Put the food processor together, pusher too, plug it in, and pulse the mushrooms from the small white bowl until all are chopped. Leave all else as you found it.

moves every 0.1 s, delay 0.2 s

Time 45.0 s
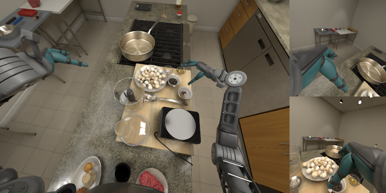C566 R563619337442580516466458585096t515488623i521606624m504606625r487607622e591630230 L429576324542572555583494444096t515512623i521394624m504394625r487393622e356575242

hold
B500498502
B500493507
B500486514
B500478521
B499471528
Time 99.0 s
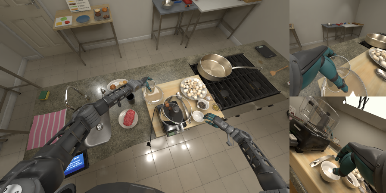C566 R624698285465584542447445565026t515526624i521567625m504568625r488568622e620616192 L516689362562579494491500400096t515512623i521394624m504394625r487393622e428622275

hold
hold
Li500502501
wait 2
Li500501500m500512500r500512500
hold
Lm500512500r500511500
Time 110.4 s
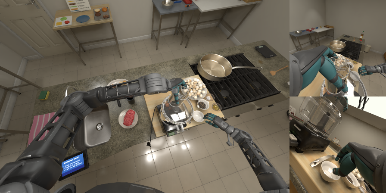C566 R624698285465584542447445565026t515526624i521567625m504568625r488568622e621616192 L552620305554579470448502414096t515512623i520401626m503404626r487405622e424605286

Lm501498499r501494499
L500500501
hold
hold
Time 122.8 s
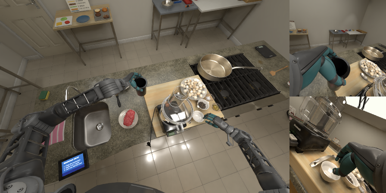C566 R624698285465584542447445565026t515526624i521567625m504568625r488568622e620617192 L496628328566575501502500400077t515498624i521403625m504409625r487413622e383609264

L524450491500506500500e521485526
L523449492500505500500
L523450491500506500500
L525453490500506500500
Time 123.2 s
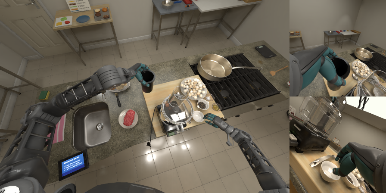C566 R624698285465584542447445565026t515526624i521567625m504568625r488568622e620617192 L506606324566575495493500400076t515498624i521404625m504409625r487413622e391604274

L529460489500507500500
L534469487500508499500
L541480485500510499500e534488517
L546489483500511500500
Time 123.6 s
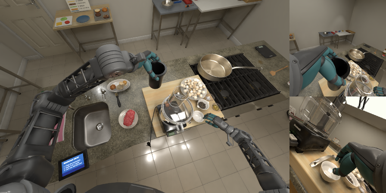C566 R624698285465584542447445565026t515526624i521567625m504568625r488568622e620616192 L517586319565575489484500401076t515498624i521404625m504409625r487413622e403597284

L548496482500511500500
L548500481500511500500
L541503483500510499500
L532504487500508499500
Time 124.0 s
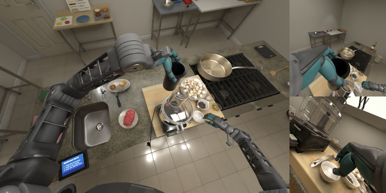C566 R624698285465584542447445565026t515526624i521567625m504568625r488568622e620616192 L535581311563575479469500405076t515498624i521404625m504409625r488413622e419593290

L521506492500505500500
L511505496
L504503499500501500500
hold
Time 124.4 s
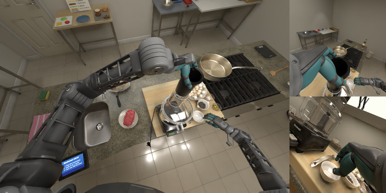C566 R624698285465584542447445565026t515526624i521567625m504568625r488568622e620616192 L550582305560575472458500409076t515498624i521404625m504409625r488413622e431593291

L500500500
hold
hold
hold
hold
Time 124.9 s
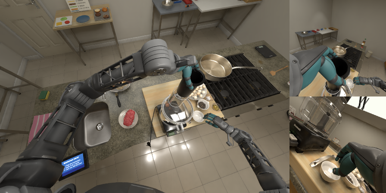C566 R624698285465584542447445565026t515526624i521567625m504568625r488568622e620616192 L551583304560575471457500410076t515498624i521404625m504409625r488413622e431594291

hold
L500500500
L500502500501500500500
L500505500501500501500
L500506499501500502500
L500505500i499525500m500508499r501503500
L500505500502500501500
L500506500
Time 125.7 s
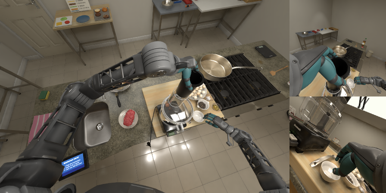C566 R624698285465584542447445565026t515526624i521567625m504568625r488568622e620616192 L551585304559576472457500410076t515498624i521404625m504409625r488413622e431594291

L500505500
L500505500
L500506500
L500506500
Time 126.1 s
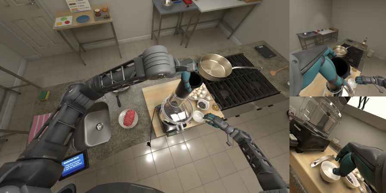C566 R624698285465584542447445565026t515526624i521567625m504568625r488568622e620616192 L551587304558577473457501410076t515498624i521404625m504409625r488413622e431595291

L500506500
L499506500
L499506500
L500503500
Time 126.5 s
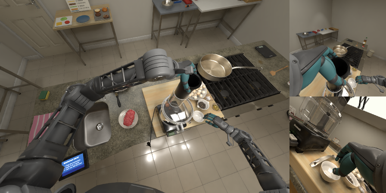C566 R624698285465584542447445565026t515526624i521567625m504568625r488568622e620616192 L551590304558577473457501410076t515498624i521404625m504409625r488413622e430597290

hold
hold
L500505500e498499500
L500511500
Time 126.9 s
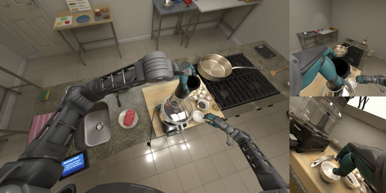C566 R624698285465584542447445565026t515526624i521567625m504568625r488568622e620616192 L550591304558577473457501410076t515498624i521404625m504409625r488413622e430598290

L500520500
L500527499499500501500
L500530499
L500529500
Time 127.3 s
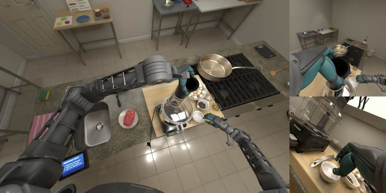C566 R624698285465584542447445565026t515526624i521567625m504568625r488568622e620616192 L551596304558577473457501410076t515498624i521404625m504409625r488413622e428599289

L500523500
L500515500
L500507500
hold
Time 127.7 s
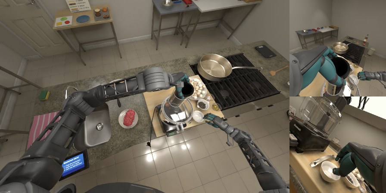C566 R624698285465584542447445565026t515526624i521567625m504568625r488568622e620616192 L551608304558577473457500410076t515498624i521404625m504409625r488413622e427605286

hold
L500501500t500483500i499513501m500504500r500502500
Lt500501500i500500501m500501500r500501500
L500502500t500502500i500498500m500498500r500498500
L500504500t500503500i500496500m500495500r500495500
L500506500t500508500i500491499m500488500r500487500
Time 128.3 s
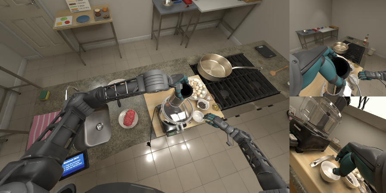C566 R624698285465584542447445565026t515526624i521567625m504568625r488568622e620616192 L551610304558577473457501410078t515499624i521403625m504409625r488413622e426606286

L500509500t501513498i500491499m500486500r499479500
L500511500i500496500m500489500r498476499
L500510500t501504499m500495500r498488499
L500508500r499498500
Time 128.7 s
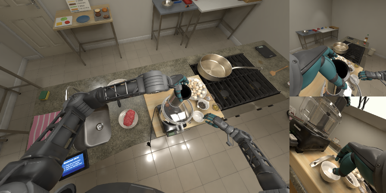C566 R624698285465584542447445565026t515526624i521567625m504568625r488568622e620617192 L550612304558577473457501410096t515509624i521394624m504398626r489403622e426607285

L500508500t500498501m500501500r500502501
Lr500502500
Lr500502500
Lr500501500
